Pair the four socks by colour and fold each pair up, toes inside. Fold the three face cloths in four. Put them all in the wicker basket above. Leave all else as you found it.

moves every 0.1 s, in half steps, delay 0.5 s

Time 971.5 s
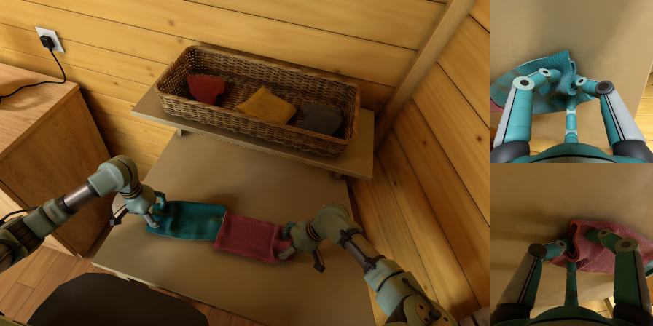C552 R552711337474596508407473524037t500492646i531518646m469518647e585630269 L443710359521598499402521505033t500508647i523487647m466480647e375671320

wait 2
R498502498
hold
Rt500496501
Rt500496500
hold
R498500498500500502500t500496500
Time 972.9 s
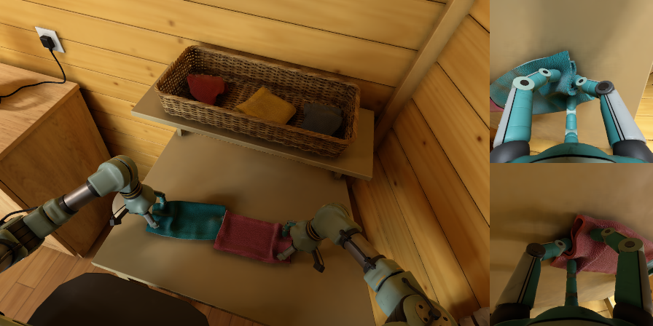C552 R552711337473596508407472524045t500491646i535520646m465521647e585630269 L443710359521598499402521505033t500508647i523487647m466480647e375671320

R485500501t500502499
Rt500499497
Rt500496496
Rt500497499
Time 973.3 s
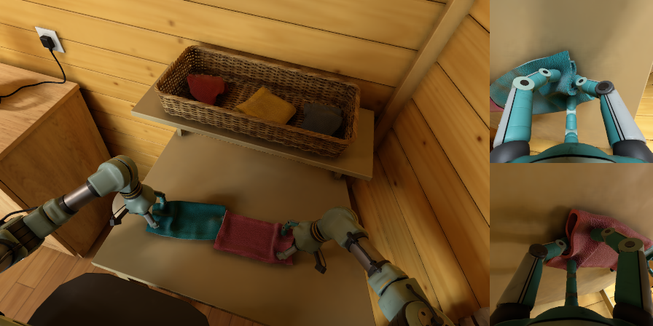C552 R551710338463592511411462523044t500492648i535520646m465521647e586632266 L443710359521598499402521505033t500508647i523487647m466480647e375671320

hold
Rt500500502
L500498498501500496500
L500498498501500488500
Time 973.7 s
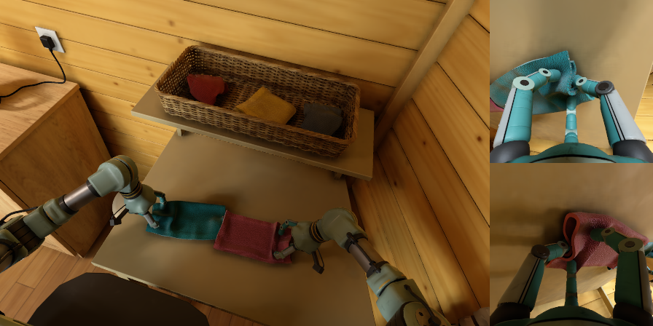C552 R549711338460591511412458523043t500494646i535520646m465521647e585633266 L443710359521598499402521505033t500508647i523487647m466480647e375671320

L500498498498500479500
L500500498498500471500
R498496498 L502498498499500469500
R498494498 L502498498498500471500e492526463
R498490500 L502494498499500475500
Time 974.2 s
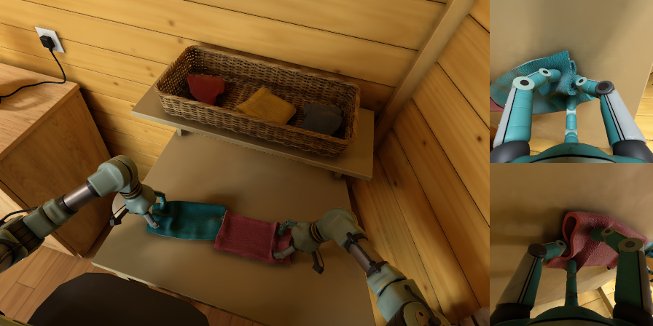C552 R549711338460591511412458523044t500492647i535520646m465521647e585633266 L443710359522598499403522505033t500508647i523487647m466480647e375671320

R498488500 L502490498500500480500
R496486499 L504486499501500486500
R496484499 L504484499
R496480499 L504480499
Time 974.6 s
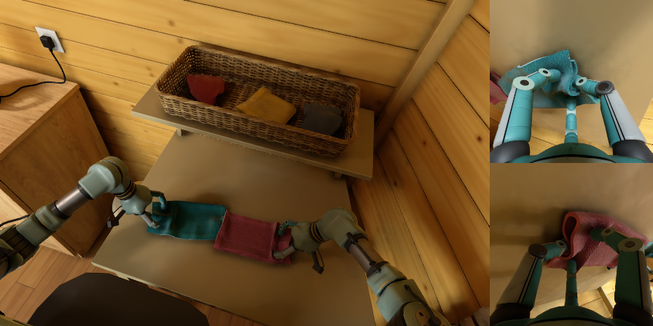C552 R548710338460591511412458523044t500492647i535520646m465521647e585633266 L444710359537593498407537504033t500508647i523487647m466480647e372674315

R496478499 L504478499
R496476499 L504476499
R494476499 L505476497
R496478499 L503480497
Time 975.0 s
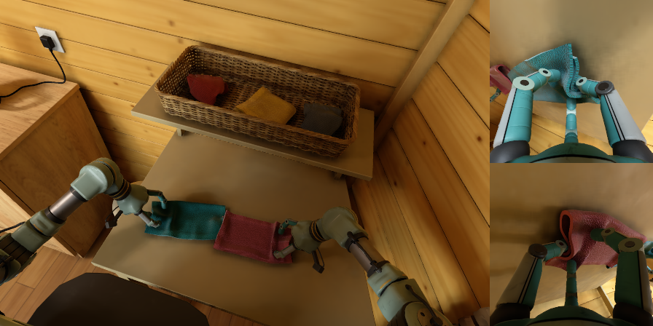C552 R548709338460591511412458523044t500492647i535520646m465521647e586633266 L445708359546589498412547504033t500508647i523486647m466480647e371677311

R496482499 L500482498
L500488500
L500492500
R498496498
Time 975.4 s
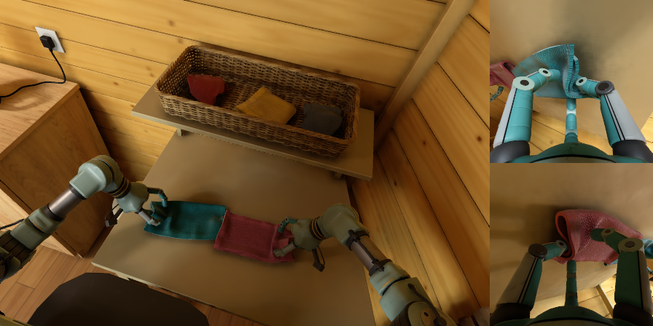C552 R548706338460591511412458523044t500492647i535520646m465521647e586631266 L446705359547588498412547504033t500508647i523486647m466480647e371676312

hold
hold
Li490506501m512507501
Lm509505503
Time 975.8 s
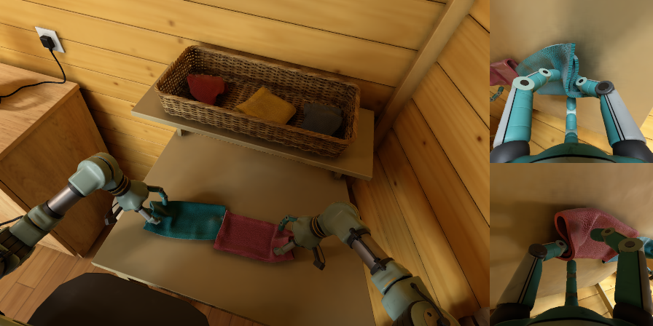C552 R547704339460591511412458523044t500492647i535520646m465521647e587630266 L446703359547588498412547504033t500508647i523486647m466480647e370674314

Li489507500m509505503
Li491505498m511507500
Lm514508498
Lm514508497
hold
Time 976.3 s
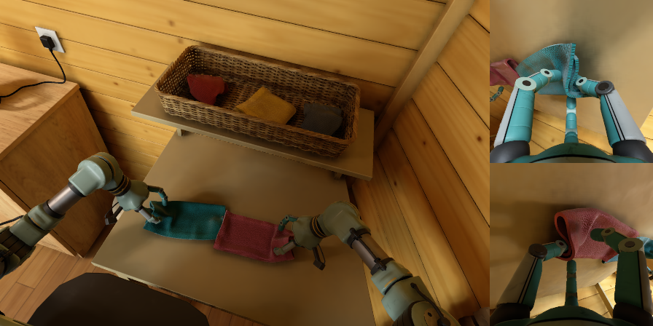C552 R547703338460591511412458523044t500492647i535520646m465521647e587630266 L446703359547588498412547504027t500508647i519489648m471483648e371674314

hold
hold
Ri487492501m514492500
Ri491495503m509495503
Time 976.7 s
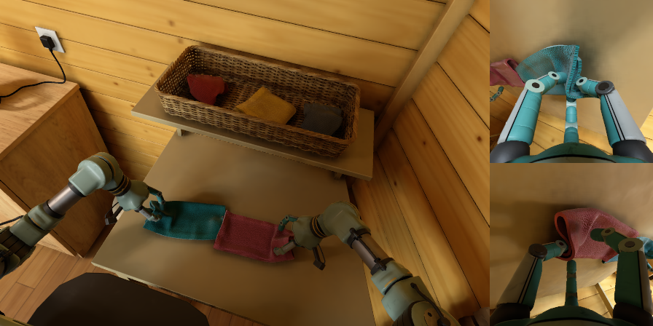C552 R547703338460591511412458523044t500492647i535520646m465521647e587630266 L446703359547588498412547504012t500508647i513493648m484491649e371674314

Ri491495503m509495503
Ri490494501m510494501
Ri487493499m513492499
Ri486492498m514492498
Ri489493498m511493498
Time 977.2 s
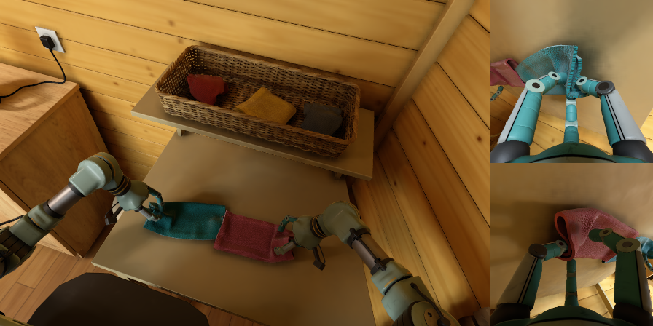C552 R547704338460591511412458523035t500492647i530517647m470517647e587630266 L446703359547588498412547504010t500509647i513493648m486492649e371674314

Rm507496498
hold
hold
R498496500
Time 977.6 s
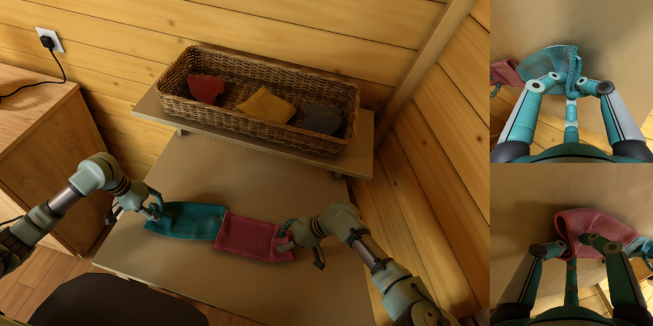C552 R547704338460591511412458523017t500492647i518510649m482510649e587630266 L446703359547588498412547504010t500509647i513493648m486492649e371674314

R496490499500500498500
R494484501499500496500
R491474502498500491500
R489466504497500487500
R484458507497500485500
R480458506496500483500
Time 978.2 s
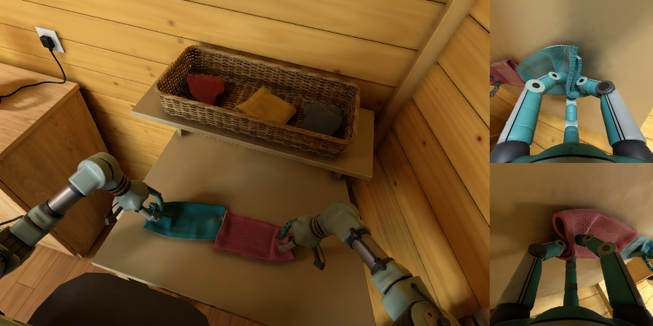C552 R547703338460591511412458523011t500491647i515506649m486507649e587630266 L446703359547588498412547504010t500509647i513493648m486492649e371674314

R478458506496500483500
R474460507496500483500e488462536
R470464506496500481500
R466464507494500480500
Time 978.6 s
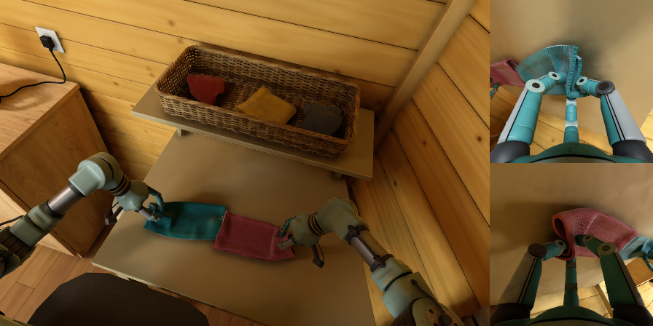C552 R547700339463592510411462524011t500491647i514506649m486507649e587627267 L446703359547588498412547504010t500509647i513493648m486492649e371674314

R461468508494500480500
R459470508494500478500
R457476509495500476500
R453478510493500474500
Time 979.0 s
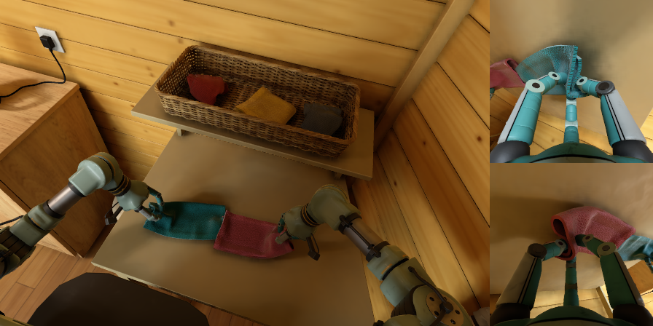C552 R544694340472596508407471524011t500490647i514506649m486507649e586622272 L446703359547588498412547504010t500509647i513493648m486492649e371674314

R448482511492500472500i495499498
R448484511492500472500
R455486511493500476500
R466488507496500483500
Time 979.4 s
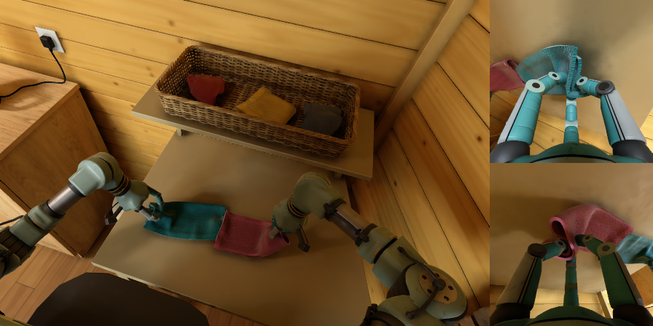C552 R538689342483598505405483525011t500490648i514506649m486507649e582616279 L446703359547588498412547504010t500509647i513493648m486492649e371674314

R479492504498500489500
hold
hold
hold
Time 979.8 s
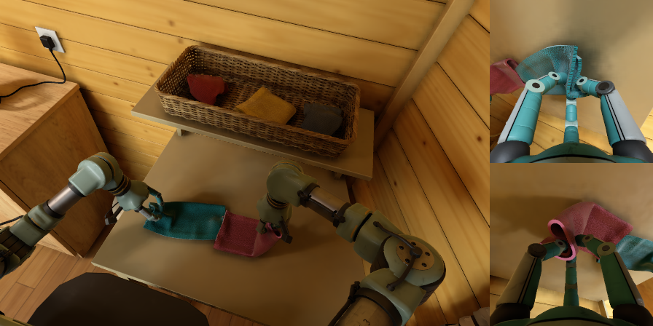C552 R531687343499600501403499526011t500490648i514506649m486507649e574611290 L446703359547588498412547504010t500509647i513493648m486492649e371674314

hold
hold
R500498498
R501500496
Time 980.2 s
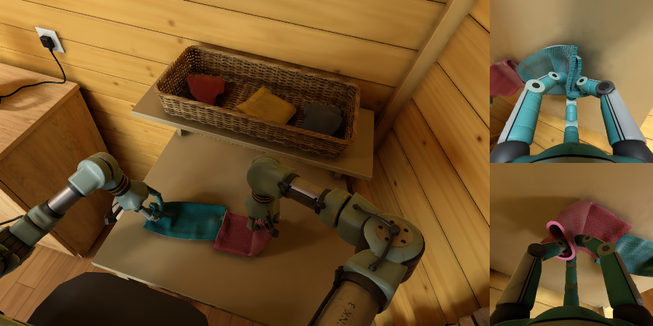C552 R526685345507600499404507526011t500490648i513506649m486507649e569608296 L446703359547588498412547504010t500509647i513493648m486492649e371674314

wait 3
R492500500499500496500
R483502502498500491500
R468504505496500483500
R458506507493500476500
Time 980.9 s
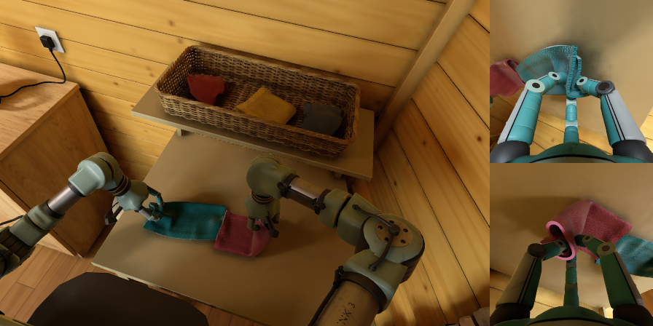C552 R526686345507600499404507525011t500490648i513506649m486507649e569608296 L446703359547588498412547504010t500509647i513493648m486492649e371674314

R451508510494500472500
R451510510494500472500
R453514508494500472500
R459518508493500474500
R461522508493500476500
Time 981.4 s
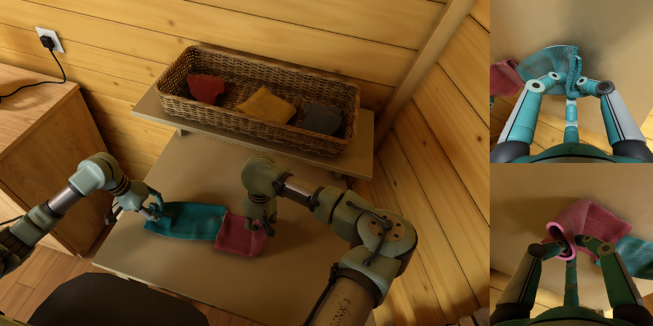C552 R524686345511599498404511525011t500490648i513506649m486507649e566608299 L446703359547588498412547504010t500509647i513493648m486492649e371674314

R466524507495500476500
R466524505494500478500
R470522506494500478500
R477518503496500483500
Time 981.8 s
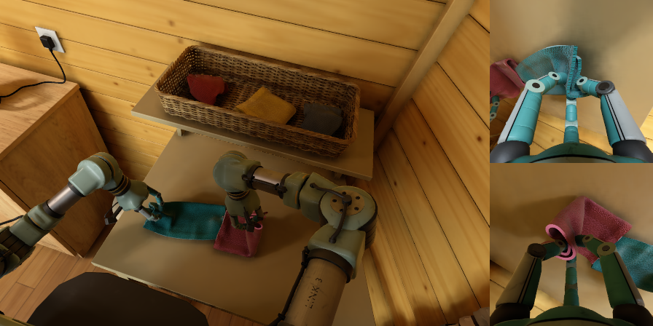C552 R517688347526596494407527525011t500490648i513506649m487507649e552606308 L446703359547588498412547504010t500509647i513493648m486492649e371674314

R485512503499500487500
R492506500
hold
hold
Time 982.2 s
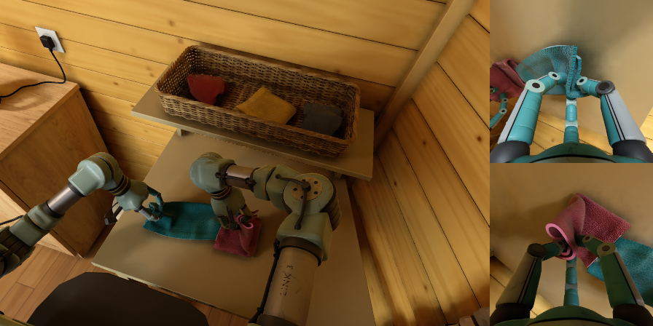C552 R511692348540591490412541523011t500490648i513506648m487507649e538607315 L446703359547588498412547504010t500509647i513493648m486492649e371674314

R501498496500500500500
hold
hold
R498500498498500498500
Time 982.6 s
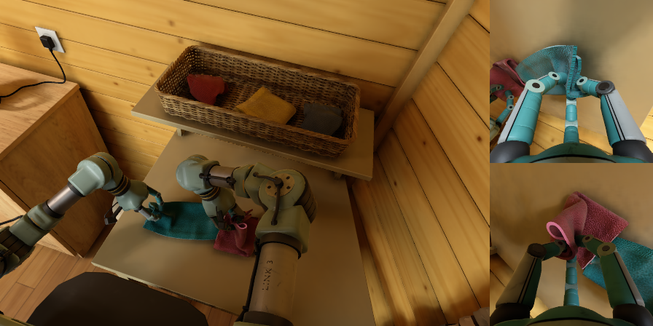C552 R508695349547587488415548522010t500490648i513506648m487507649e529610318 L446703359547588498412547504010t500509647i513493648m486492649e371674314

R494502499499500496500
R490508500498500489500
R485512501497500487500
R481514502495500485500
R481514502495500485500
R481514502497500485500
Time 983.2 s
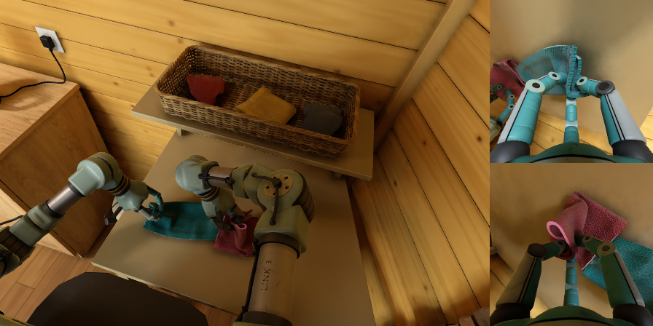C552 R508695349547587488416549523010t500490648i513506648m487507649e529610318 L446703359547588498412547504010t500509647i513493648m486492649e371674314

R484514501497500485500e451538502
R484514501499500487500e455542500
R485514501499500487500e460544497
R487512501498500491500e466540497
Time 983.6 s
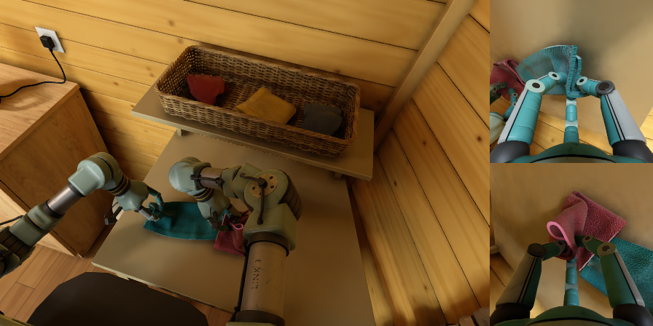C552 R506697350553584486419555521010t500490648i513506648m487507649e522612319 L446703359547588498412547504010t500509647i513493648m486492649e371674314

R492508500499500494500e476532497
R496502499499500496500e484524497
hold
hold
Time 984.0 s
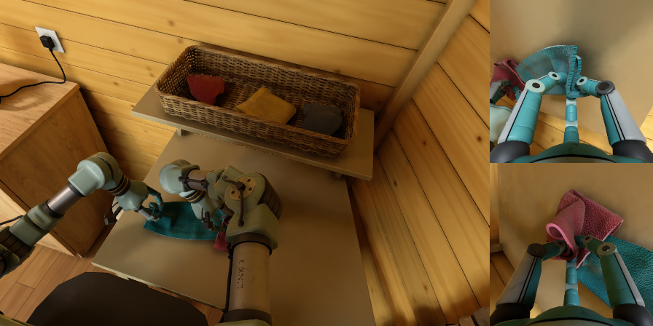C552 R503700350560579484424562520010t500490648i513506648m487507649e513617320 L446703359547588498412547504010t500509647i513493648m486492649e371674314

hold
hold
hold
hold
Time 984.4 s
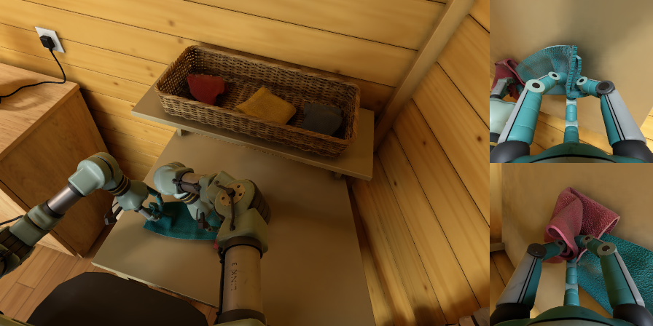C552 R501702351563576483427565520010t500489648i513506648m487507649e509622319 L446703359547588498412547504010t500509647i513493648m486492649e371674314

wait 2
Rt500493499i502503498m498501498
R501498496502500502500t500482498i511508497m490506497
R500498498501500504500t500471497i520514497m480512497
R498498498503500507500t500478499i520512499m480512499
R498496498503500507500t500489500i512507500m488507500
R498496498502500509500t500498501i504502501
R497496497502500511500t500501501m499500501
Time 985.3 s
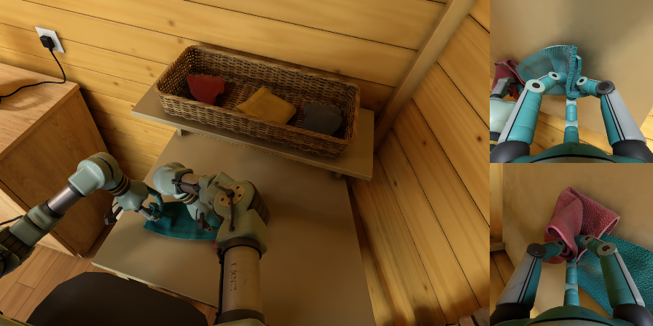C552 R501702351564575483427566519012t500488648i513506648m487507648e509623319 L446703359547588498412547504010t500509647i513493648m486492649e371674314

R494498499503500515500m500500501
R492496500506500520500
R492496500508500522500
R492496500507500526500
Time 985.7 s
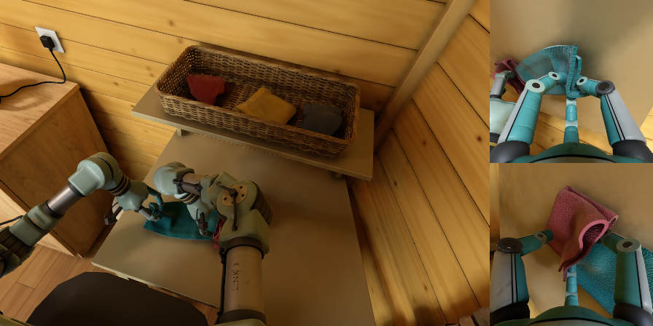C552 R501702351562577484426564520060t500461646i532519645m468519646e511622319 L446703359547588498412547504010t500509647i513493648m486492649e371674314

R492496500507500526500
R490496500506500528500
R488496499508500528500
R490496500508500528500
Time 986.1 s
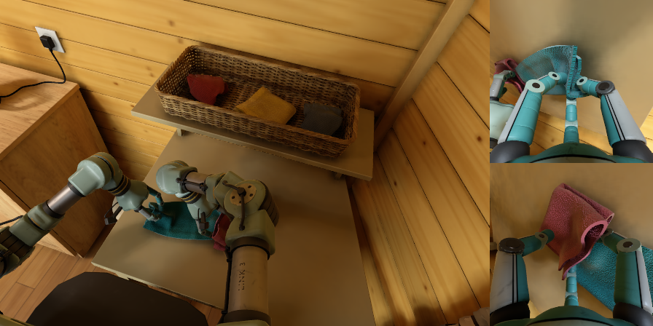C552 R499702351556582485421558521060t500462647i533519646m467519647e515621319 L446703359547588498412547504010t500509647i513493648m486492649e371674314

R490494500508500528500
R489494502508500528500
R487494501508500528500
R489494502508500528500
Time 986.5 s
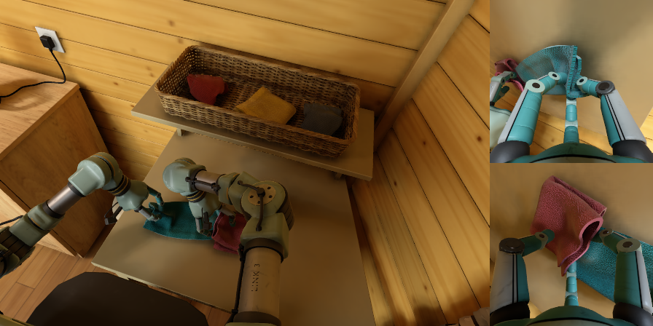C552 R497702352543589489414545523060t500462647i533519646m467519647e522620318 L446703359547588498412547504010t500509647i513493648m486492649e371674314

R490494500508500528500
R490494500508500528500
R490496500506500528500
R492496500505500524500
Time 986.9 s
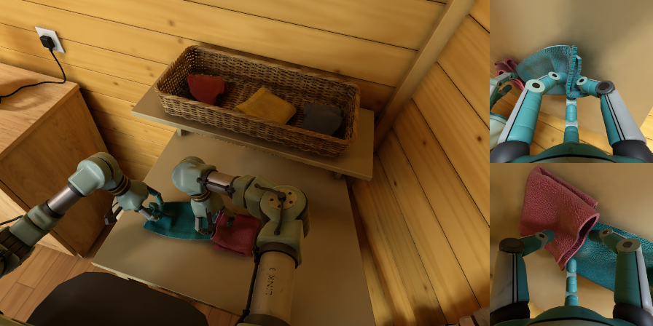C552 R495702352528596493408529525060t500462647i533519646m467519647e531621316 L446703359547588498412547504010t500509647i513493648m486492649e371674314

R494496501504500517500
R496496499504500511500
hold
hold
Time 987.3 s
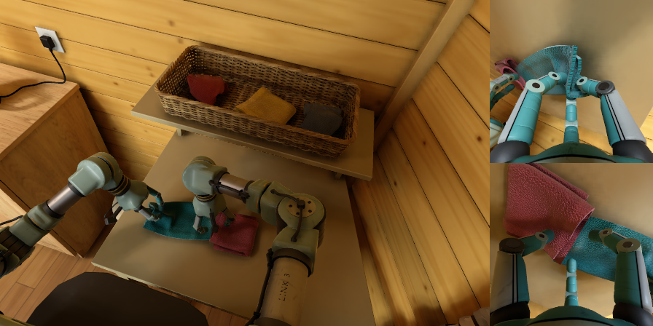C552 R492702353512599497404513526060t500462647i533519646m467519647e539623313 L446703359547588498412547504010t500509647i513493648m486492649e371674313

hold
R501490496t500496500i504502500m497502500
R503484497t500492500i507504500m493504500
R505474495
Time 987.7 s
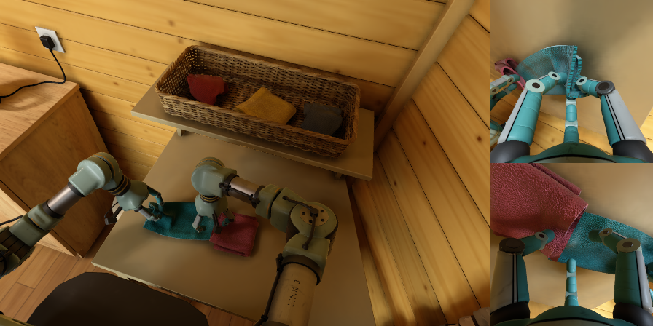C552 R491701353501600500403501526060t500462647i533519646m467519647e543626310 L446703359547588498412547504010t500509647i513493648m486492649e371674313

R509470496
R518470494
R529472490500500502500t500499500
R546474485501500504500 L501498496500502500500
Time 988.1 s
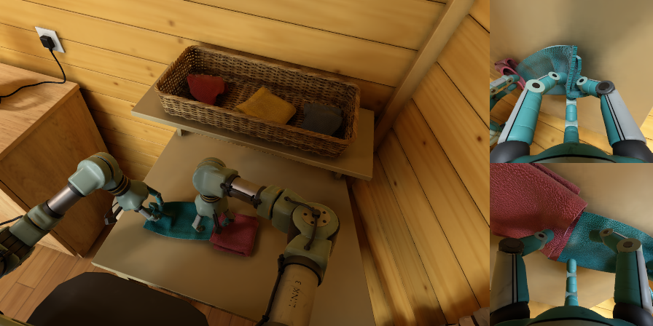C552 R491701353500600500403500526063t500460647i534520646m466520647e544626310 L446703359547588498412547504010t500509647i513493648m486492649e371674313

R560474480
R573478477503500507500
R579480476503500507500 L502496498500502500500
R581486475502500509500 L502492498499502504500
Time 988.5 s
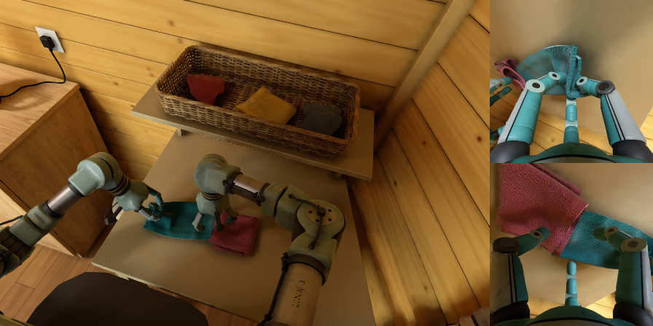C552 R492697353500600500403500526075t500455647i539523646m460523647e546623310 L446703359547588498412547504010t500509647i513493648m486492649e371674313

R579488476500500508500 L507486497500502508500
R574494477501500506500 L509476498501500513500
R572498479501500506500 L513466497502500517500
R570504478503500507500 L515460497502500521500
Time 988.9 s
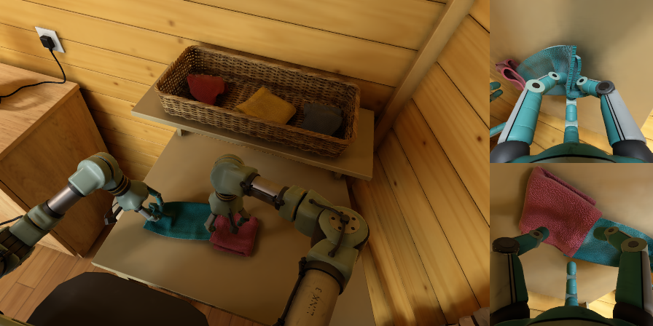C552 R502693350497600501403497526076t500454647i539523646m460523647e554621305 L446703359547588497412547505010t500509647i513493648m486492649e371674313

R573508477503500507500 L517460498501500523500e529462555
R573512477503500507500 L521460496501500523500
R573514477503500507500 L526462495502500521500
R570512478502500509500 L531462497502500521500
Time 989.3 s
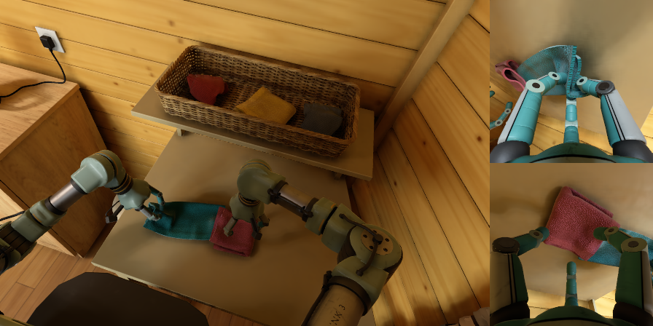C552 R515692347493600502404493526076t500454647i539523646m460523647e566620297 L447701359543590497410543506010t500509647i513493648m486492649e371672316

R566512479 L534464495502500521500
R558514480501500506500 L536468495501500523500
R548512484501500504500 L538472496501500523500
R535508487501500504500 L544476497501500525500
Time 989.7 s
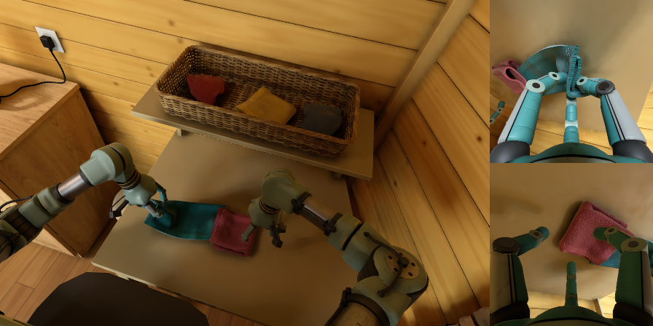C552 R526693343489599503404489525076t500454647i539523646m460523647e575622288 L450695358531595498405531506010t500509648i513493648m486492649e375666324

R524504491 L548480496502500527500
R511500494 L552482495502500529500
R505500497 L550484494502500529500
L542488495501500525500
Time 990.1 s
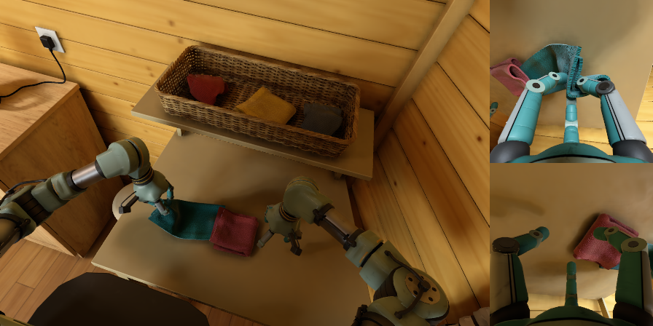C552 R537696340485599504405484525076t500454647i539523646m460523647e581624279 L455690358519598499402519506010t500509648i512493648m486492649e381658333

L532490495502500519500e563472513
L519494496
hold
hold
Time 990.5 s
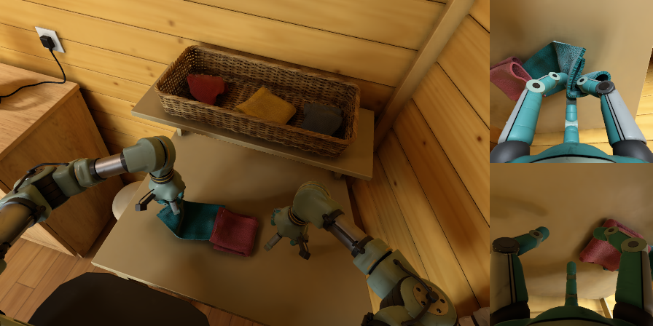C552 R541697339484599505405483525076t500454647i539523646m460523647e583625275 L463687358504600500400504506010t500510648i512493648m487492649e393648341

hold
hold
hold
hold
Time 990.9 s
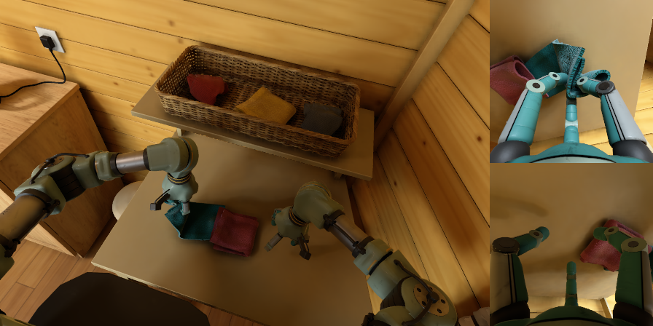C552 R542697339484599505405483525076t500454647i539523646m460523647e583625275 L468686357493600500400493506010t500510648i512493648m487493649e404641345

R496496499
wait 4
L504498499501500504500
L515500497502500509500
L529504496502500517500
